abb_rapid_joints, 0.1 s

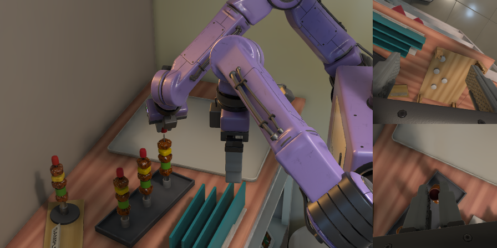R joints 144 4 26 99 -37 -77 -36, 540 -213 215, 19 -51 -84, -93 -36 0, 16. L joints 152 49 70 116 94 124 -159, 342 165 402, 0 0 -100, 0 100 0, 94. Torso joints 819. Base. Camera 313 1070 1089, 11 -82 -56, -99 -11 -3
T_ROB_R: MoveAbsJ [144.2,4.4,26.0,98.6,-36.8,-77.3,-36.0], vmax, fine, tool0;
T_ROB_R: g_MoveTo 16.3;
T_ROB_L: MoveAbsJ [151.7,49.4,69.9,116.2,93.9,123.5,-159.3], vmax, fine, tool0;
T_ROB_L: g_MoveTo 94.0;
Set_torso [819.3];
Set_base [0.0,0.0,0.0];

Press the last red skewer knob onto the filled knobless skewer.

T_ROB_R: MoveAbsJ [142.8,4.4,25.9,99.0,-38.5,-76.2,-35.0], vmax, fine, tool0;
T_ROB_R: g_MoveTo 0.0;
T_ROB_L: MoveAbsJ [151.7,49.3,69.9,116.1,93.9,123.6,-159.4], vmax, fine, tool0;
Set_base [-0.1,0.0,0.0];
